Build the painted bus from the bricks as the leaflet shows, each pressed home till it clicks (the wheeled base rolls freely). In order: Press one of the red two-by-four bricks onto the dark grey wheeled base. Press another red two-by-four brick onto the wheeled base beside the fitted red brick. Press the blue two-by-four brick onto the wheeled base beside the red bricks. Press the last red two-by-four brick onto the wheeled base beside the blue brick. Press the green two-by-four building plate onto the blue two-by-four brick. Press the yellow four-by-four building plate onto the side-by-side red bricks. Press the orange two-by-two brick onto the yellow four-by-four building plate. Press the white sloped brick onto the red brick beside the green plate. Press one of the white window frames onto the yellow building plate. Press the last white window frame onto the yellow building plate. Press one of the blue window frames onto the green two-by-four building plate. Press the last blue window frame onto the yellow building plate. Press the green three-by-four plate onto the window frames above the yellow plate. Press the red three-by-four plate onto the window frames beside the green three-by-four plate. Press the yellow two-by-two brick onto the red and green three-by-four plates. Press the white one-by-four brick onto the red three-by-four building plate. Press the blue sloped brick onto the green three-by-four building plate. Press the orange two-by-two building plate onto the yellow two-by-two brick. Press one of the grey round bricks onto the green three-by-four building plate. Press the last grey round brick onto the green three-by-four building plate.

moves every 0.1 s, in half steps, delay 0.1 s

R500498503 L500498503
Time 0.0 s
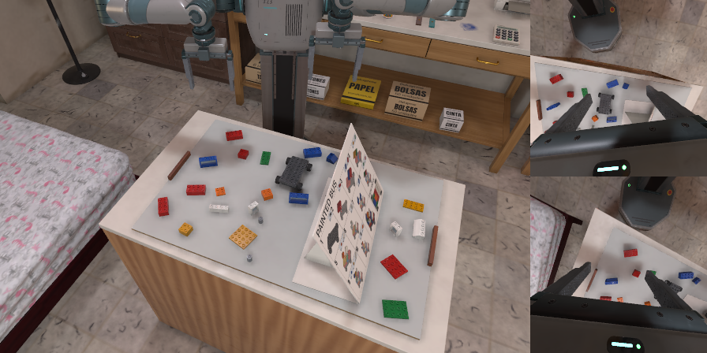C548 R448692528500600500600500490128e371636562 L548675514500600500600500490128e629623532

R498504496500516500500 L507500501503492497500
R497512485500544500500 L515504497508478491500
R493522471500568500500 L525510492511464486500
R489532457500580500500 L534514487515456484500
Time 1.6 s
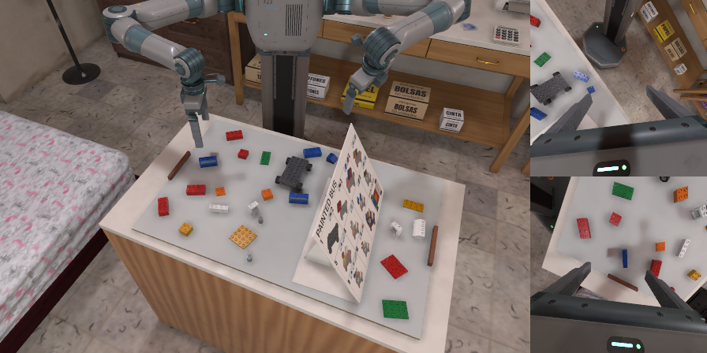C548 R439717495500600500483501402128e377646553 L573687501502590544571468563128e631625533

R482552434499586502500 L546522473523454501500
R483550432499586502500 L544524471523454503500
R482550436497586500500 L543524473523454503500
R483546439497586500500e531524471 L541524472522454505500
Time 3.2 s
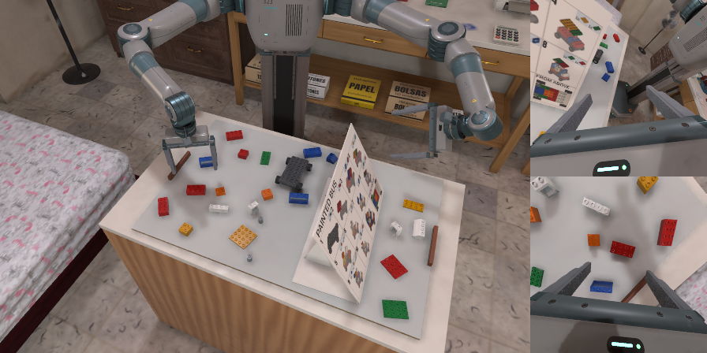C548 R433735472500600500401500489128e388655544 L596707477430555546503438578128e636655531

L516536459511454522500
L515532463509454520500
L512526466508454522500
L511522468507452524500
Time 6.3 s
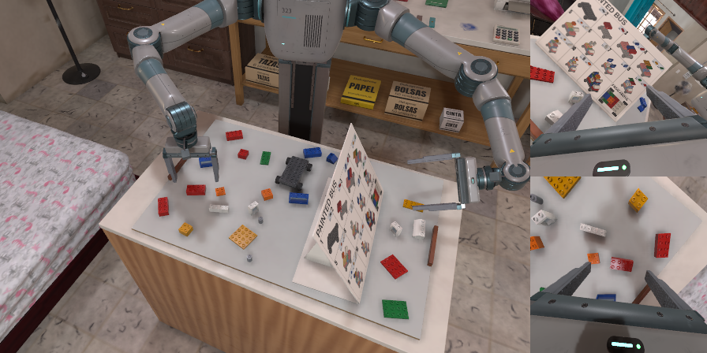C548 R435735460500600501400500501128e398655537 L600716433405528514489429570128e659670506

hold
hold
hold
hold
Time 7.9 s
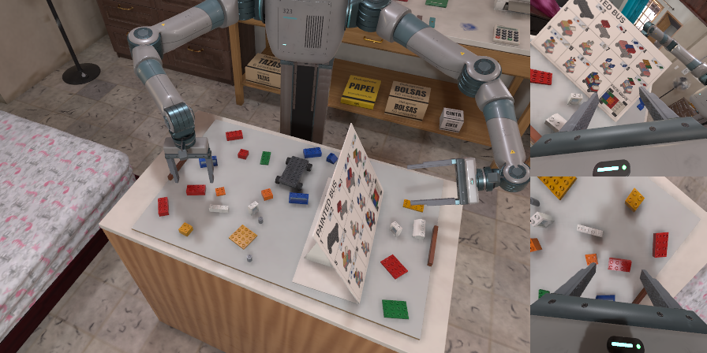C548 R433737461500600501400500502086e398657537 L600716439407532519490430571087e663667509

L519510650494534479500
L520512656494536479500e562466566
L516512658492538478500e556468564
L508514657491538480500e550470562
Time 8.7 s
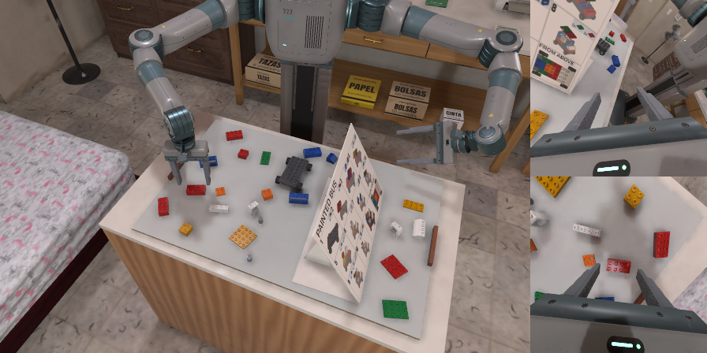C548 R433739461500600501400500503086e398657537 L602721486430555547505438579085e681659531

L415514614482542480500
L399512598482542480500
L386512582481542482500e445486422
L379512569480544484500
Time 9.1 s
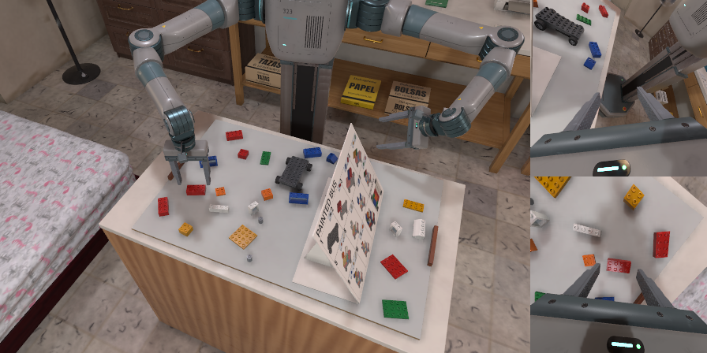C548 R433739461500600501400500503086e398657537 L588724504449566555517445582085e678657526

L374512559479544485500
L372510552477542487500
L368510547476542488500e372482379
L368510544475542490500e355478381
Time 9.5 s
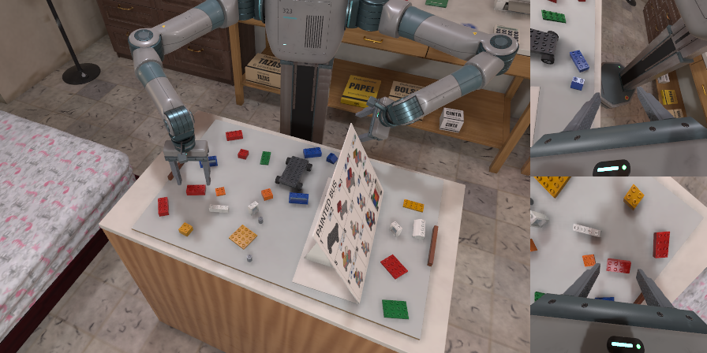C548 R433739461500600501400500503086e398657537 L568726513470577557532452582085e662655507

L366510540476542491500e334478384
L364508536475542493500e325476395
L364508533474542494500e312476408
L364508531473544496500e308476422
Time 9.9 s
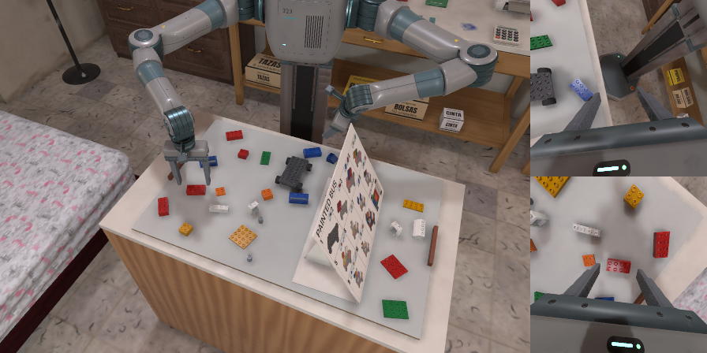C548 R433739461500600501400500503086e398657537 L547728519487585551549461578085e634651490

L362508526473542498500e296476439
L360506522474542500500e298476456
L359506521473540501500
L360508522475540503500
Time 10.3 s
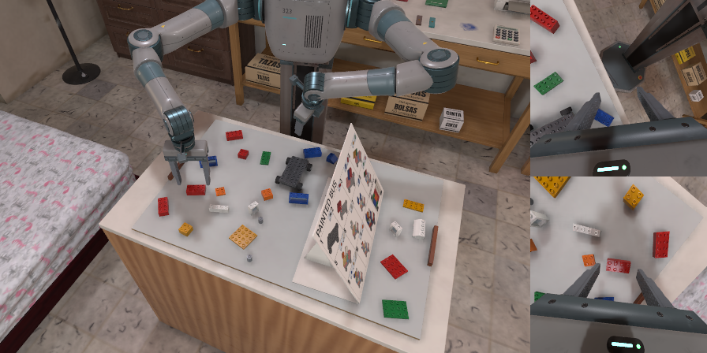C548 R432739461500600501400500503086e398657537 L524729523500592539566471569085e601646481

L359506521473540504500
L359506521475540505500
L357506520476538507500e326488526
L357506520477538509500
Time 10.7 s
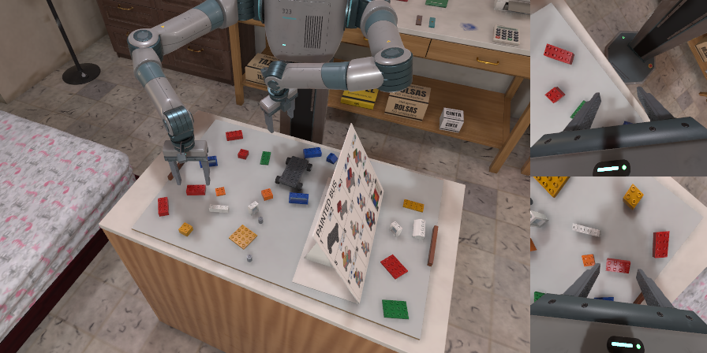C548 R432739461500600501400500503086e398657537 L501731526506597525581480555085e571644482

L357506520477536509500
L358510518478536511500
L364516518478534511500
L374524518481534510500
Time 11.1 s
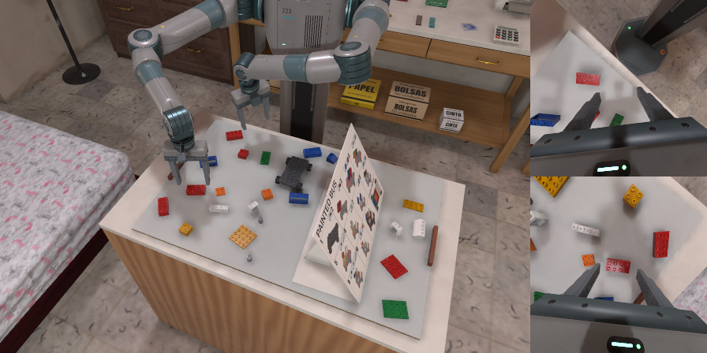C548 R432739461500600501400500503086e398657537 L478732529506599512591490539085e547644490

L400534514481532510500
L431538508483530512500
L462530502487522510500
hold
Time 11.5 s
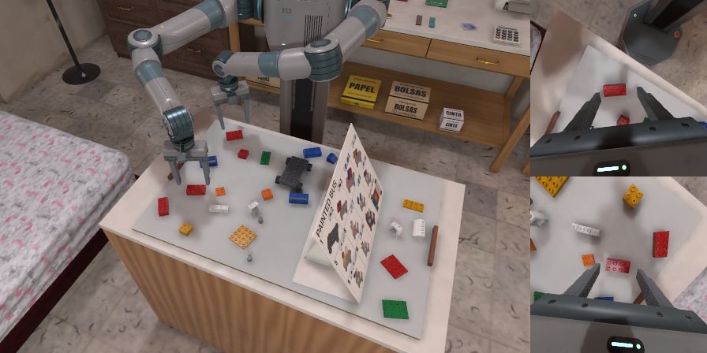C548 R432739461500600501400500503086e398657537 L462738531502600502597497523085e534646496

hold
hold
hold
hold
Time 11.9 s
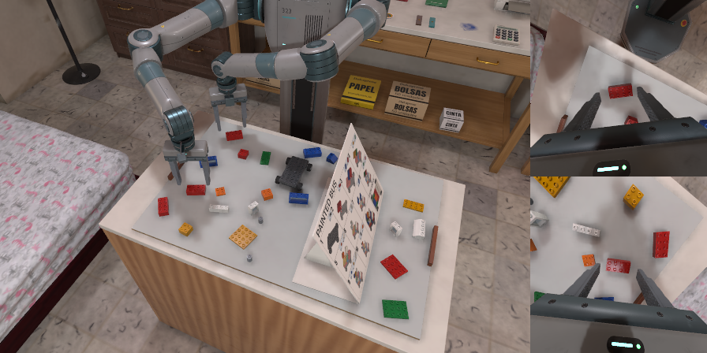C548 R432739461500600501400500503086e398657537 L460739531500600499598500520085e534647496

hold
L504498501
R504498501 L507498498
hold
hold
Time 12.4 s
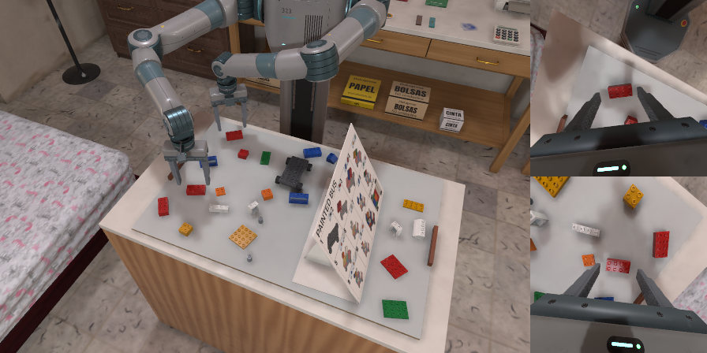C548 R432739461500600501400500503086e398657537 L461739530500600499598500520085e534647496

R503496503
L503498503
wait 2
R503522503 L506516499
R503546503498498499500 L508532496502502501500
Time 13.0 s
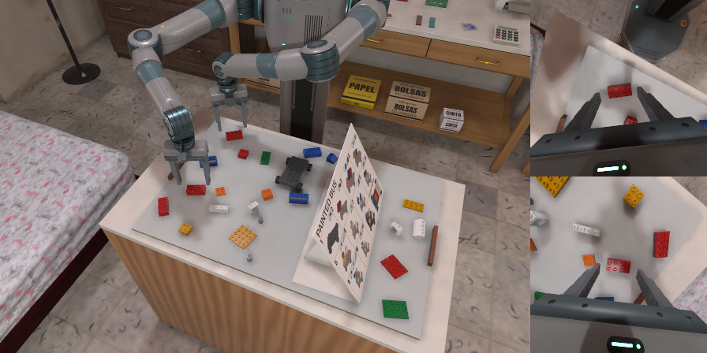C548 R432739461500600500400500503086e398657537 L461739530500600499598500520085e534647496

R503554503 L508546496
R503542500 L507548495
R504526501 L506536499500500500500
R503514503499500502500 L503522503
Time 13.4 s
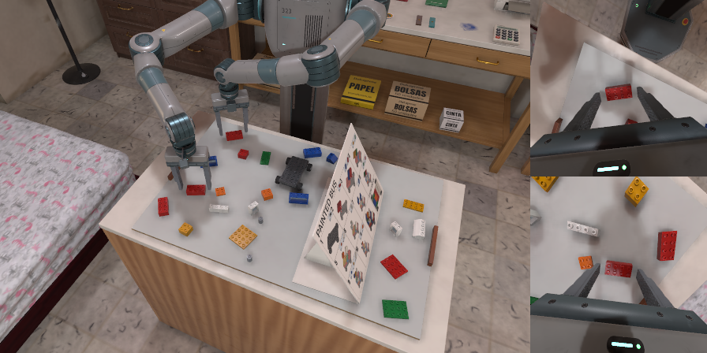C548 R433747461501600500400501502086e398661537 L462746529500600500598500519085e535652495

hold
R502502501499500502460 L502504501500500500460
R502500501500500500460 L502500501500500500460
R502498501500500500460 L502500501500500500460
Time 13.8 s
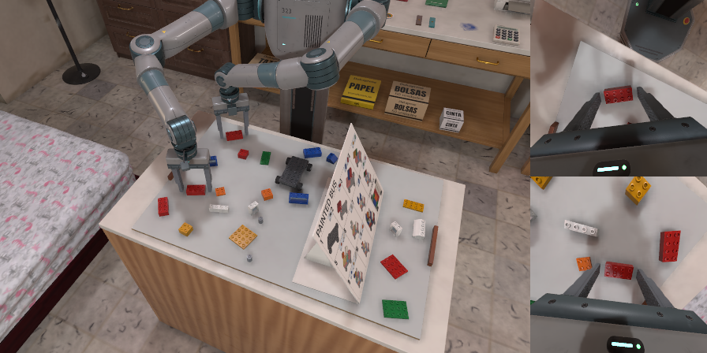C548 R433748461500600500400500502069e398662537 L462748529500600500598500519071e535653495

R503498503500500500490 L503498503500500500460
R503498503500500500490 L503498503500500500490
R502498501500500500490 L503498503500500500490
L503498500500500500490
hold
R503494503 L503494500
R500476503 L504476498e504484498
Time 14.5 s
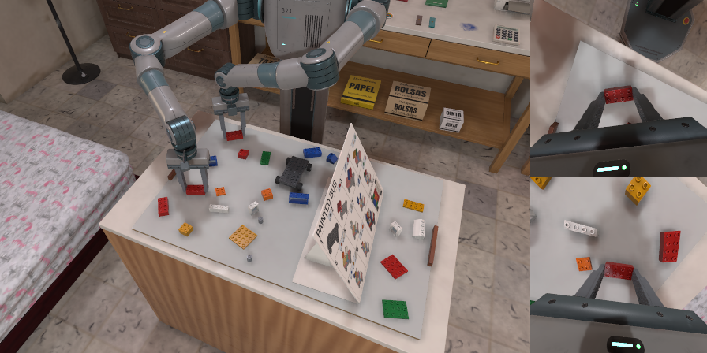C548 R433748461500600500400500502063e398662537 L462749529500600500598500519062e535653495

R496452505 L505454491500496500500e507464498
R474430512500504500500 L513440462499486502500e526458488
R451420522500506500500 L521438430500472500500
R423422530500510500500 L530448400500458500500
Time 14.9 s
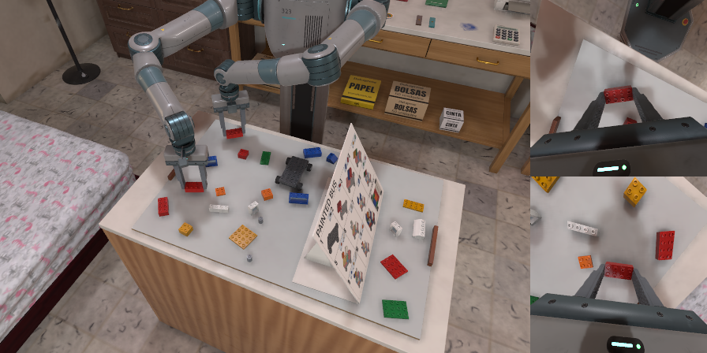C548 R430741462500600500400500503063e395658540 L463742526500600500597500523062e538647494

R410430535500512500500 L534460386500446500500
R406442536502514501500 L536472377500436500500
R411450536502512501500 L538476378500430500500
R428460531502510501500 L537480383500432500500
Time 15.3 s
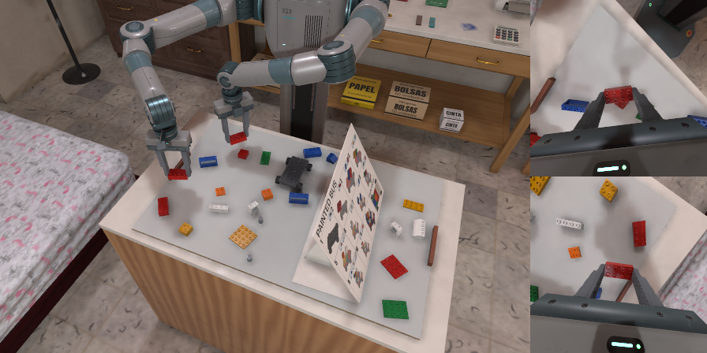C548 R416730467500600500400500509063e388653548 L468736508500600501586500551062e549644489

R444468524500508500500 L535484391497436500500
R466478516500506500500 L530486410497450500500
L523490431497462500500
L514492457500478500500
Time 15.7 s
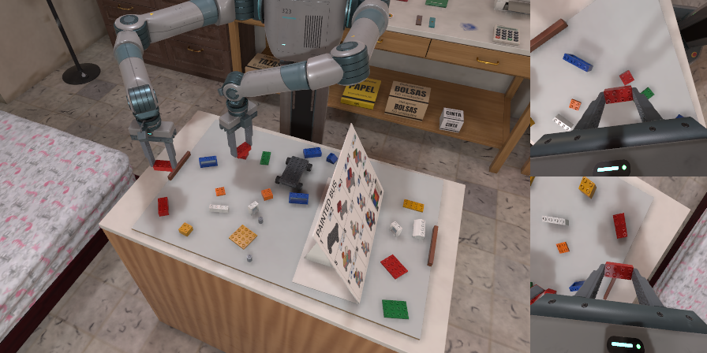C548 R407726470500600500401500514063e385652553 L472734491500600500564500577062e555643487

hold
L505496494500496500500
hold
hold
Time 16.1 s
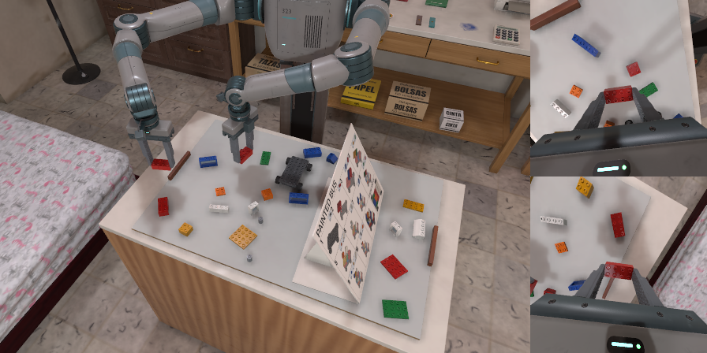C548 R407726470500600500401500514063e385651553 L474733487500600500559500581062e556643486

hold
B501501505
B502505519
B504511537
B506515550
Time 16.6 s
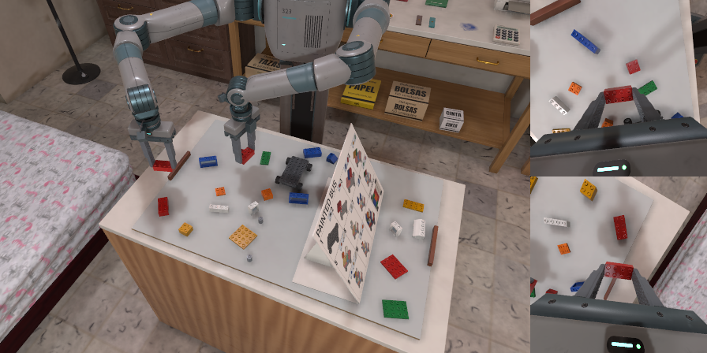C548 R413726465501600499401501510063e391652543 L479733484501600500555500583062e566643486

B507516554
B506514550
B504510537
B502505518
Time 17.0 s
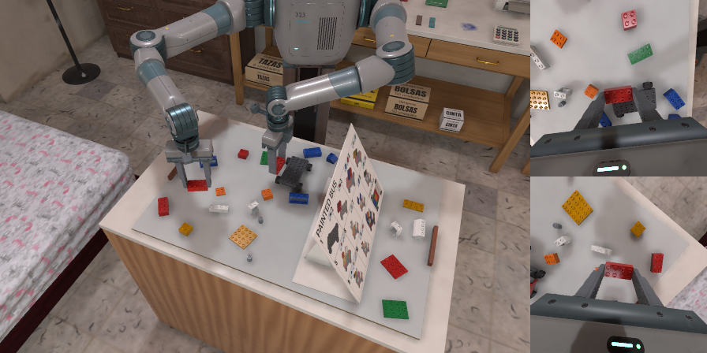C548 R446726443500600500400500494063e409651519 L509733472499600501542500591062e590643488

hold
hold
L500500500
hold
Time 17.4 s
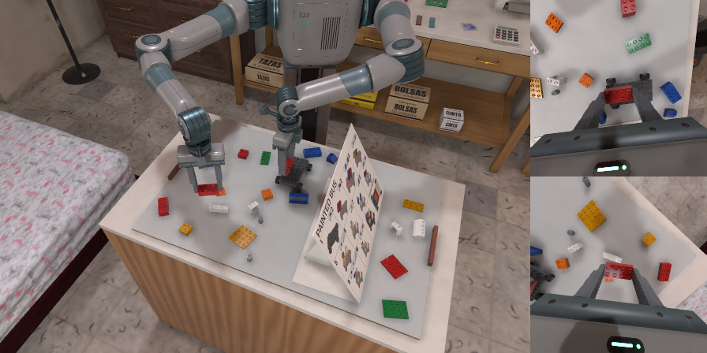C548 R447726442501600500400501493063e409652518 L510733472500600500541500591062e591643489

hold
hold
hold
hold
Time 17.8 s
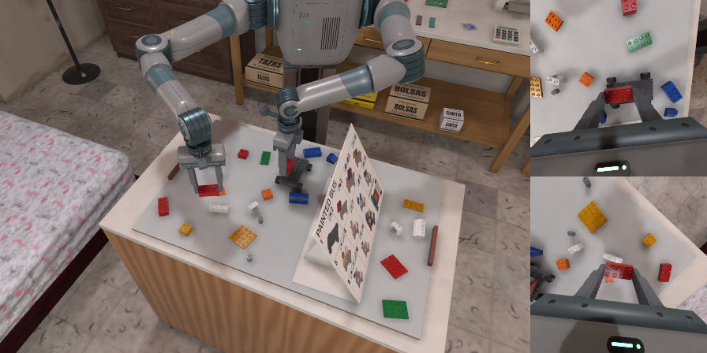C548 R449726442500600500400500493063e410651518 L511733472500600500540500592062e591643489

hold
hold
hold
R528498513500494500500 L519492524
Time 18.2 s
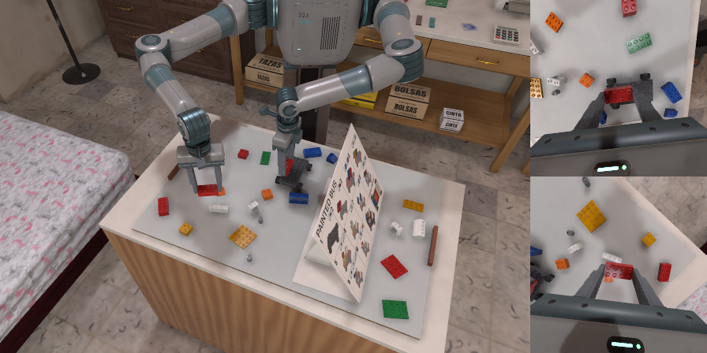C548 R448726442500600500400500493063e409651518 L510733472500600500540500591062e591643489

R556500523500486500500 L536488548
R589502537500474500500 L557480575
R614502544500462500500 L573476594
R627504550500450500500 L581474606
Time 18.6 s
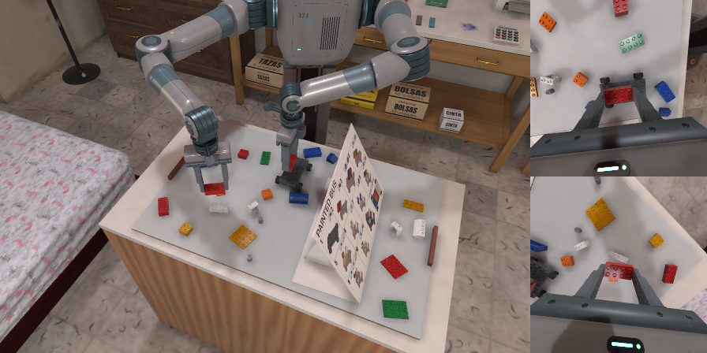C548 R457726445500600500401500484063e411652516 L516731479500600499540501591062e599639489

R632504551500440500500 L585474614
R633506552500432500500 L585474614
R633506552501426498500e553500458 L585474614e565464512
R635506553501424498500 L583474610
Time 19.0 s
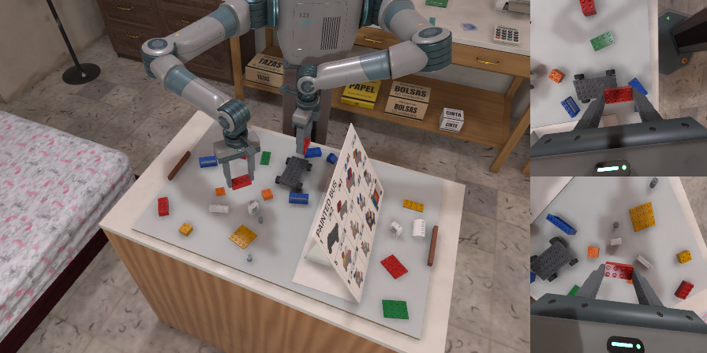C548 R478727453500600500412500452063e418652511 L529727497499600499540501591062e611633490

R633506552501426498500 L578476603
R632506554500432500500 L565480587
R632510554500438500500 L551484567
R626516552500448500500 L533488542
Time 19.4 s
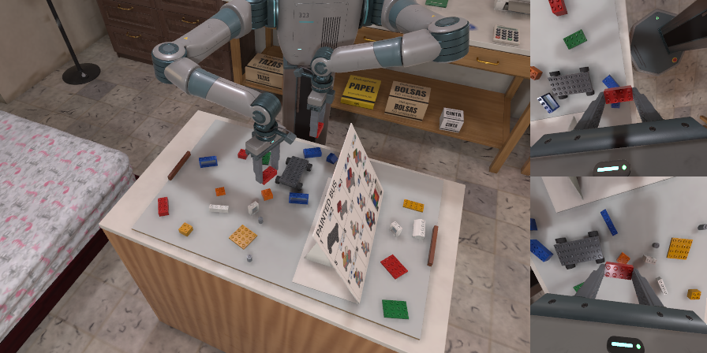C548 R499729461500600500438500421063e428653504 L541724512500600499540501591062e619629492

R615522545500458500500
R584532533501472498500
R550540521
R522532511
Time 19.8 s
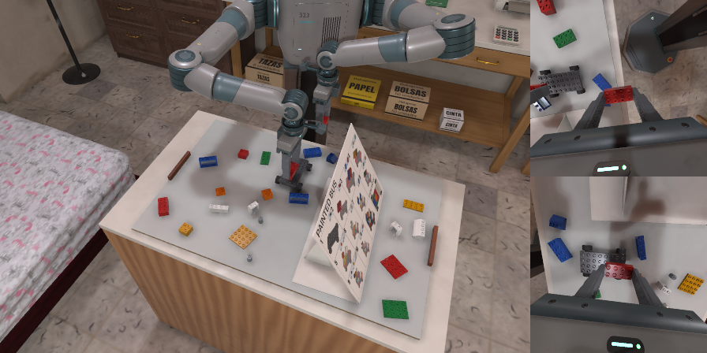C548 R516733467500600500457500410063e439656498 L544723516500600500540500591062e620628492

hold
hold
hold
hold
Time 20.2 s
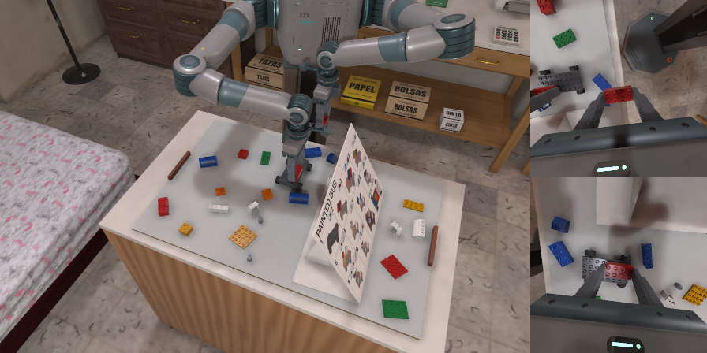C548 R518736468501600500459501409063e439657498 L544723516500600500540500591062e620628492

R500506503499498502500
R500514503 L500500503
R500518503
R500516503e504502498
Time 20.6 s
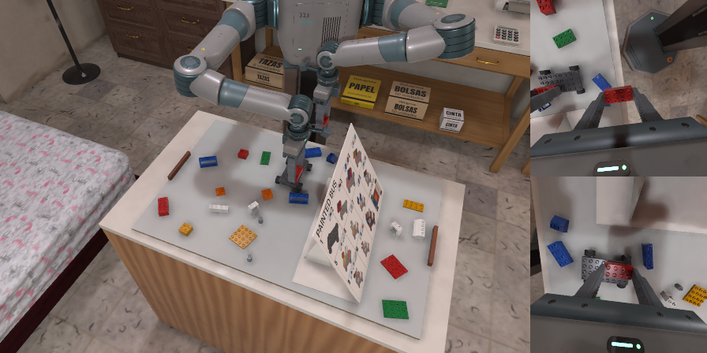C548 R518738468500600500459500409063e440658498 L544723516500600500540500591062e620628492

R502510501e504502498
R506506499
R504504501
R503508503
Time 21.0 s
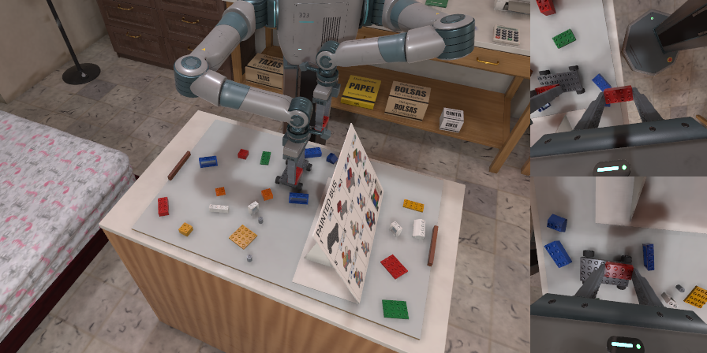C548 R518739468499600500459500409063e440658497 L544723516500600500540500591062e620628492

R502522501
R502534501
R500536503
hold
